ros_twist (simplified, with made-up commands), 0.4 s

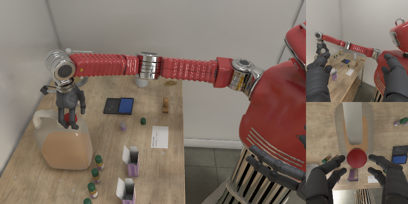R 602 -529 265, 2 -3 -100, -74 -67 0, 57, tips 18 -36 147, 18 36 146, -18 36 146, -18 -36 147. L 364 59 491, -33 -94 -7, -95 33 1, 126, tips 18 74 147, 18 -74 147, -18 -74 147, -18 74 147. Camera 806 134 967, -47 -54 -70, -75 66 0

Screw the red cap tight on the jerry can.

right_twist: {linear: {x: -0.013, y: -0.023, z: 0.002}, angular: {x: 0.02, y: -0.01, z: 1.48}}
right_gripper: {position: 0.057}
right_thumb: {thumb_x: 0.000, thumb_y: 0.000, thumb_z: 0.000}
right_index: {index_x: 0.000, index_y: 0.000, index_z: 0.000}
right_middle: {middle_x: 0.000, middle_y: 0.000, middle_z: 0.000}
right_ring: {ring_x: 0.000, ring_y: 0.000, ring_z: 0.000}
left_twist: {linear: {x: 0.000, y: 0.000, z: 0.000}, angular: {x: 0.00, y: 0.00, z: 0.00}}
left_gripper: {position: 0.126}
left_thumb: {thumb_x: 0.000, thumb_y: 0.000, thumb_z: 0.000}
left_index: {index_x: 0.000, index_y: 0.000, index_z: 0.000}
left_middle: {middle_x: 0.000, middle_y: 0.000, middle_z: 0.000}
left_ring: {ring_x: 0.000, ring_y: 0.000, ring_z: 0.000}
